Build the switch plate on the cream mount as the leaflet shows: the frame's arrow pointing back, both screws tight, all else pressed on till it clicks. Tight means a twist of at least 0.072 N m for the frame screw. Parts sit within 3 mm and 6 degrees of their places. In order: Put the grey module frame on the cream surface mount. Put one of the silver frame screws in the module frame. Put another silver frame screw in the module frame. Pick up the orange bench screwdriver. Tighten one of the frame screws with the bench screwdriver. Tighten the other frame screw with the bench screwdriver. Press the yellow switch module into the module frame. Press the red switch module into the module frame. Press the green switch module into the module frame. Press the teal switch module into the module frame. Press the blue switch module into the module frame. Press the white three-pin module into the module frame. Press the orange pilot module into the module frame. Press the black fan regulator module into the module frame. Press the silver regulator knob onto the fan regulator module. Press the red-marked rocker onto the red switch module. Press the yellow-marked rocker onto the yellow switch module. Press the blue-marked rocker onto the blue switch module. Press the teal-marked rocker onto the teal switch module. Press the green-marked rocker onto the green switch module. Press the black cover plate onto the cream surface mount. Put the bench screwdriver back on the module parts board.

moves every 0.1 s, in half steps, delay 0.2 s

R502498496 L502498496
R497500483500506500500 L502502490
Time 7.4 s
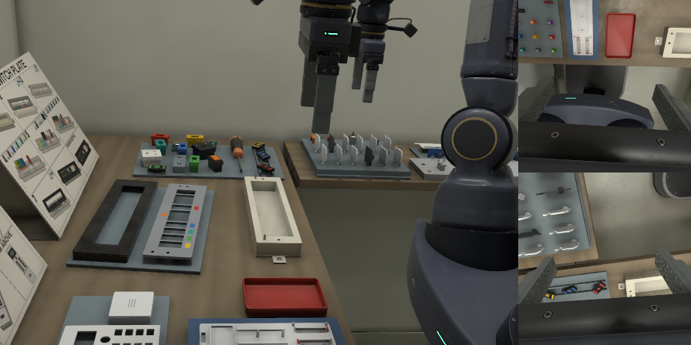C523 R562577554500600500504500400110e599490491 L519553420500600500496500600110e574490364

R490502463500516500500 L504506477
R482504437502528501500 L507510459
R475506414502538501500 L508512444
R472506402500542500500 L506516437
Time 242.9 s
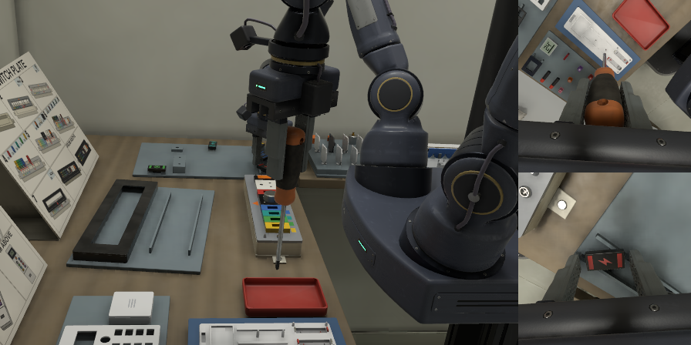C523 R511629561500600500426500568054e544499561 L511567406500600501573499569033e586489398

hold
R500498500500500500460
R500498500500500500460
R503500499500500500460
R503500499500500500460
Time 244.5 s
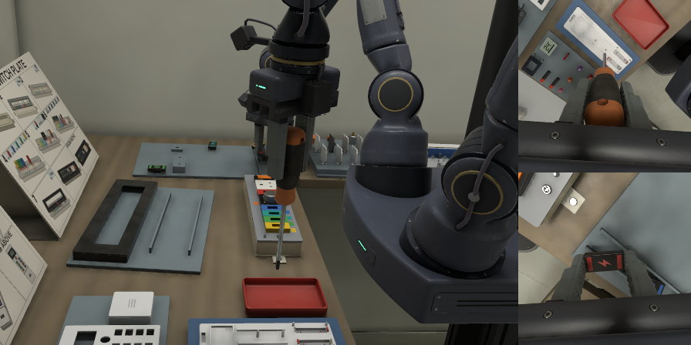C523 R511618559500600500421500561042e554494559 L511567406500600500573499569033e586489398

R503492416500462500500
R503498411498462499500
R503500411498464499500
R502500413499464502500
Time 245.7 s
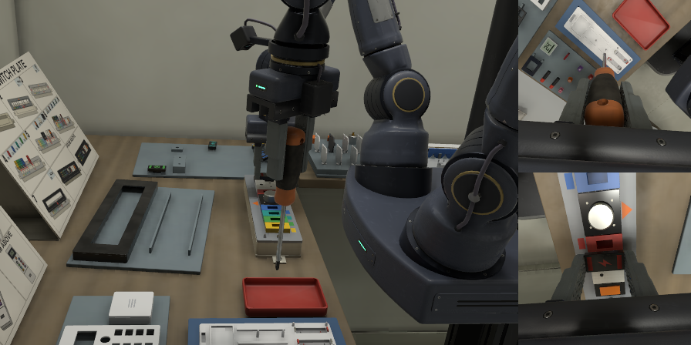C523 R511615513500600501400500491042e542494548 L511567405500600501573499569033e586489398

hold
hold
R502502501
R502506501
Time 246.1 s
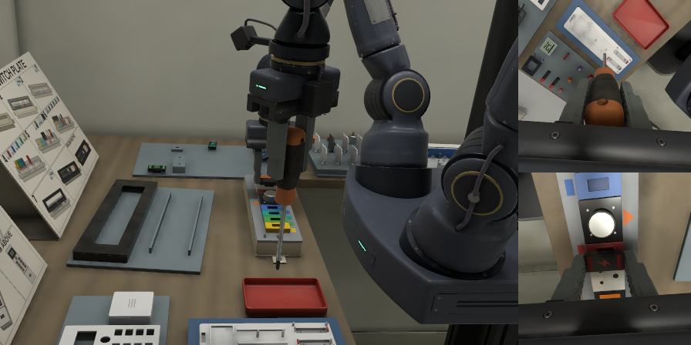C523 R511617512500600500400500491042e541495548 L511567405500600501573499569033e587490398

R503508499499498502500
R501510498
R502510501
R500510500
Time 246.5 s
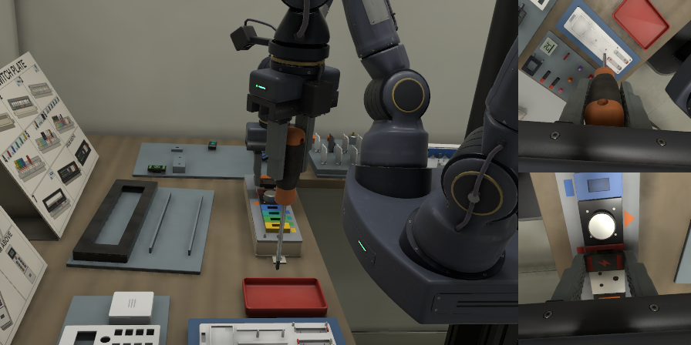C523 R511618512500600500400500490042e539496547 L511567405500600501573499569033e586490398

R502508501
R502508501
R502508501
R500510500
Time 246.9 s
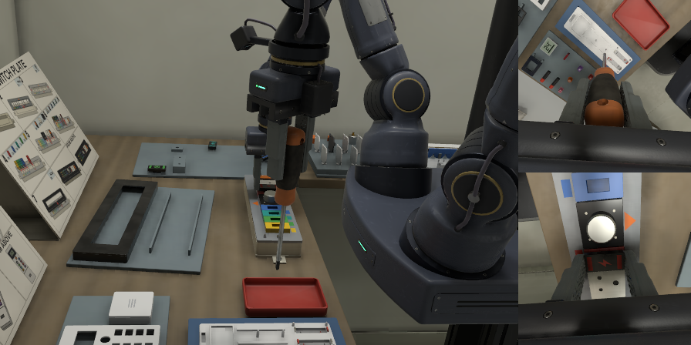C523 R511621512500600500400500490042e537497546 L511567405500600501573499569033e586490398

R502510501
R502512501
R502516501
R502500501
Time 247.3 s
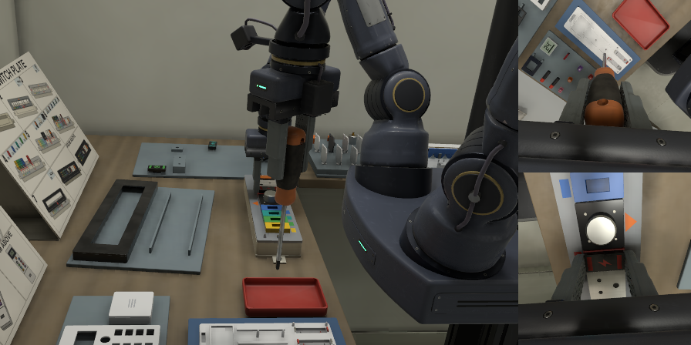C523 R511622512500600500401500490042e536497546 L511567405500600501573499569033e586490398

hold
hold
hold
hold
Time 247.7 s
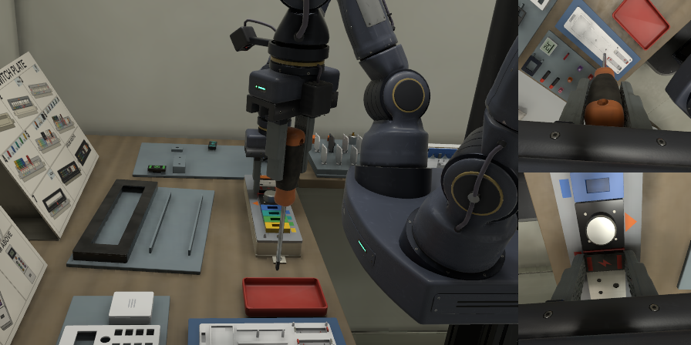C523 R511622512500600500400500490042e536497546 L511567405500600501573499569033e586490398

hold
R502498501
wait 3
R502500501500500500514
R502500501500500500512
hold
hold
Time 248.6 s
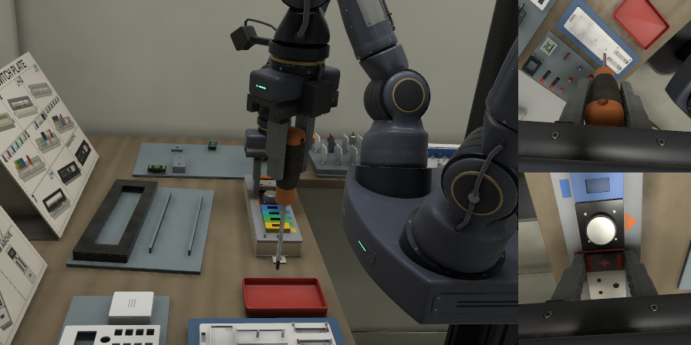C523 R511622512500600500400500490042e536497546 L511567405500600501573499569033e587490398

R502496501
R500478509
R501460522500498500500
R498462554500486500500
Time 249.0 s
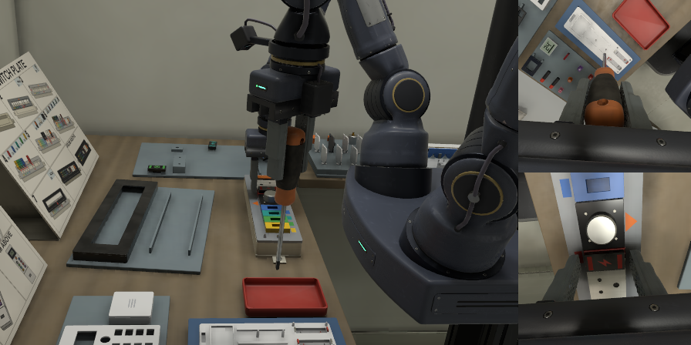C523 R511621512500600500401500490054e536497546 L511567405500600501573499569033e586490398

R497476584500472500500
R496488601500466500500
R497496604500464500500
R495500603500464500500
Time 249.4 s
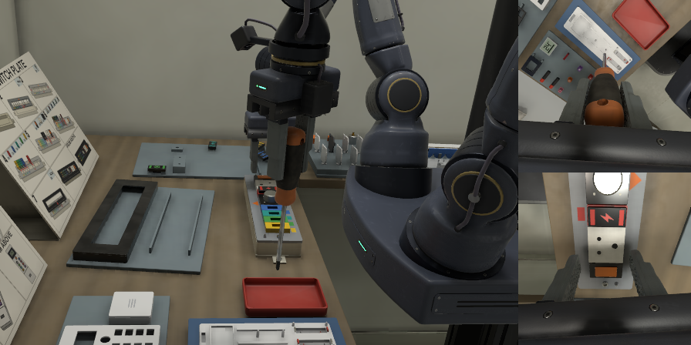C523 R510615525500600500403500477054e547494553 L511567405500600501573499569033e586490398

R495500603502464501500
R495500603502462501500
R496498601500462500500
R498498602500462500500
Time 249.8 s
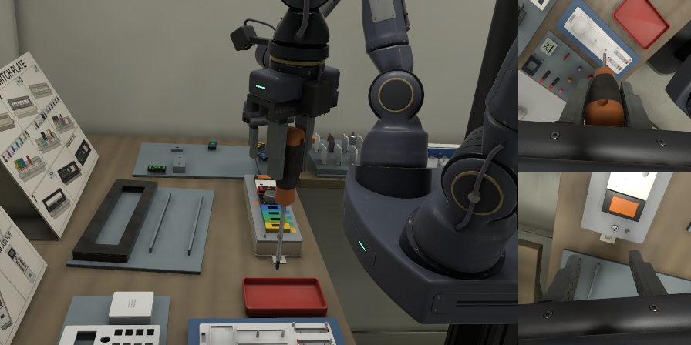C523 R509615547500600500412500452054e555494558 L511567405500600501573499569033e586490398

R498500602502464501500
R496500601502464501500
R496500601502464501500
R496498601500464500500
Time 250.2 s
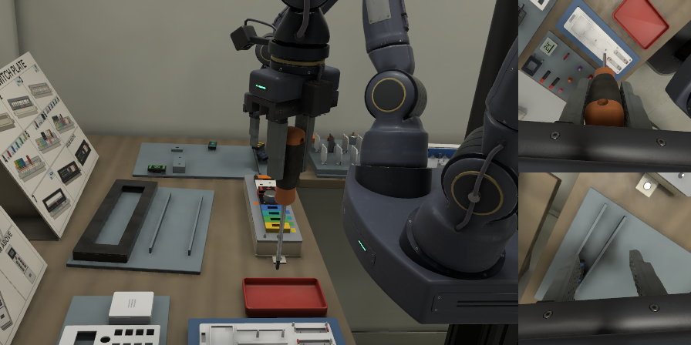C523 R508615569500600500428499431054e557495562 L511567405500600501573499569033e586490398

R496500601500462500500
R496504591502466501500e492524536
R497510575502474501500
R499518552502484501500
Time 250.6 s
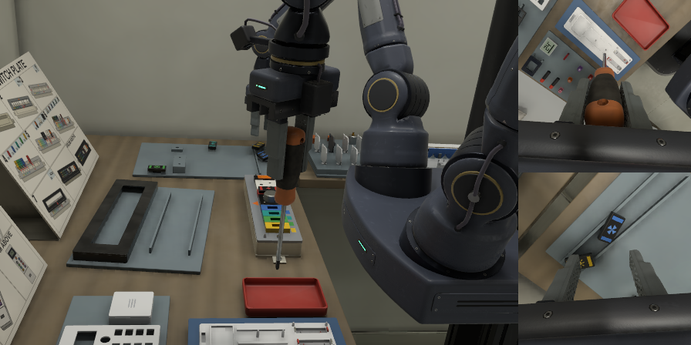C523 R507615591500600499449499414054e555498567 L511567406500600501573499569033e586490398

R500524529
R501518512
hold
hold
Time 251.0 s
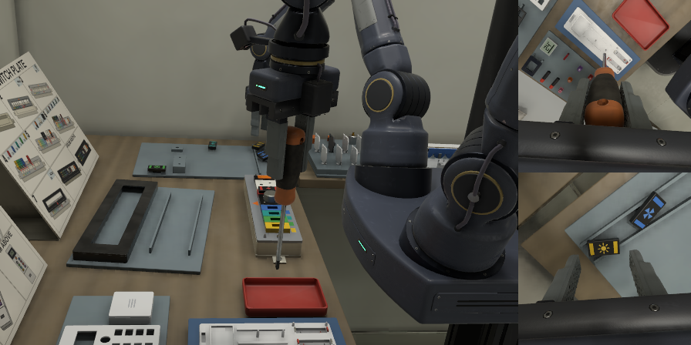C523 R506619601500600500458500409054e553503574 L511567406500600500573499569033e586490398

hold
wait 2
R503498497
hold
hold
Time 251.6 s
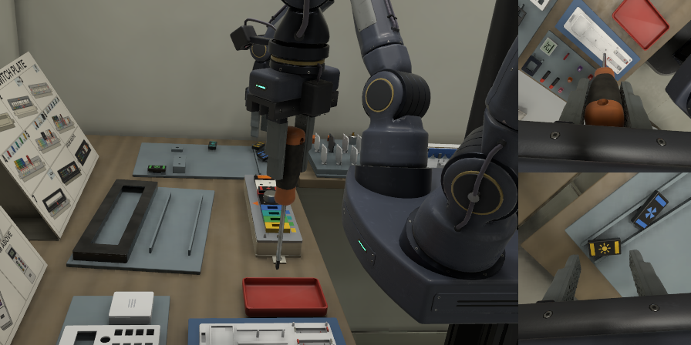C523 R506620601500600500458500409054e553504574 L511567406500600500573499569033e586490398

hold
R501512498
R500526500
R500534500
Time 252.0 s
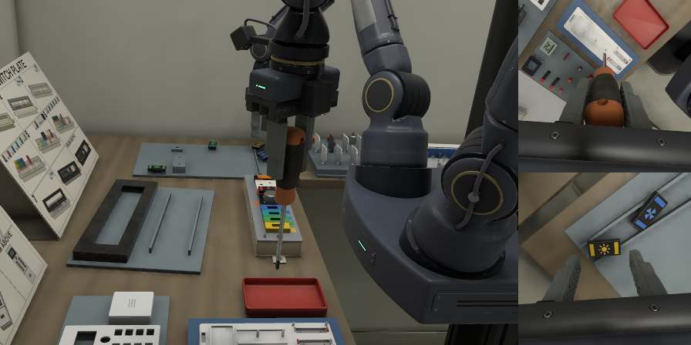C523 R506620601500600500458500409054e553504574 L511567406500600500573499569033e586490398

R502534501
R503528499500500500500
R503520499
R503510499500500500500
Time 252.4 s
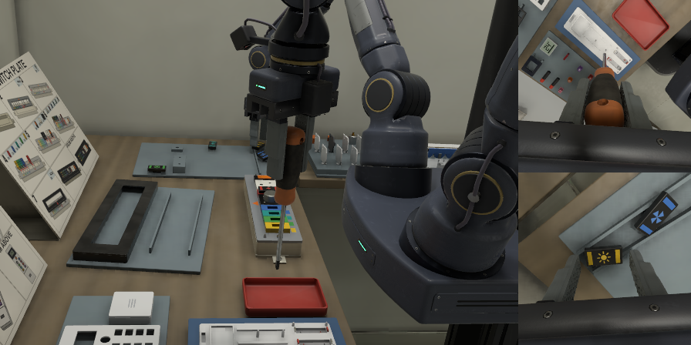C523 R506627601500600500458500409054e550507577 L511567406500600500573499569033e586490398

R503502499
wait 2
R501498498500500500460
R503498499500500500460
R503498499500500500460
hold
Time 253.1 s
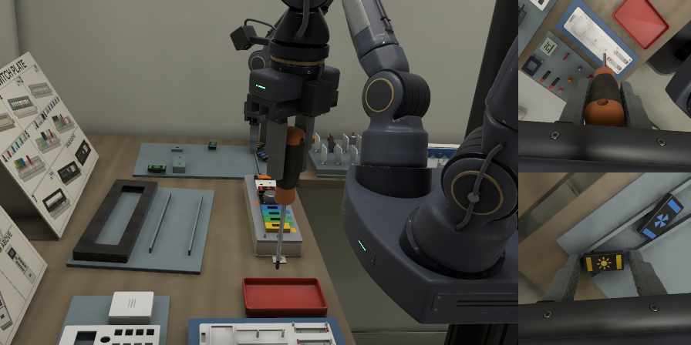C523 R506629601500600500458500409054e548509578 L511567406500600500573499569033e586490398

R501498498500500500460
R500498500500500500490
R502498501500500500490
R503498499500500500490
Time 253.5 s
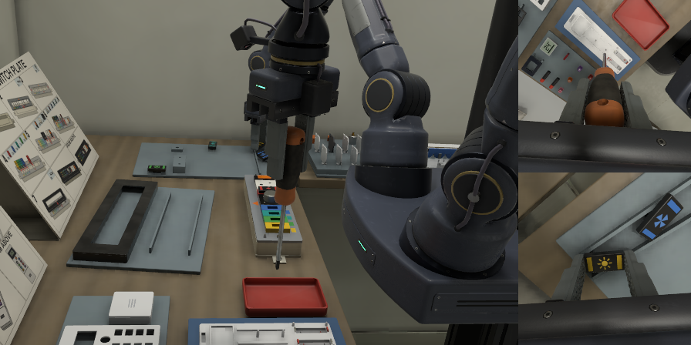C523 R506629601500600500458500409042e548509578 L511567406500600500573499569033e586490398

R503486499
R503464499
R503440488502506501500
R504422471500516500500
